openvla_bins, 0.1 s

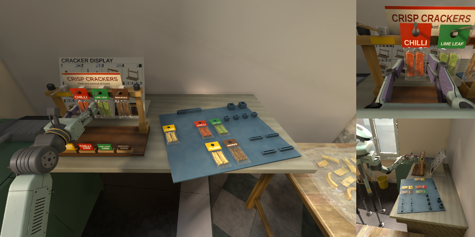R -363 -36 589, 0 -58 81, 100 0 0, 57. Base. Head -20 36. Camera 491, 0 -81 -59

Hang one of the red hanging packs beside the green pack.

128 128 128 128 128 128 131 128 128 128 128 128
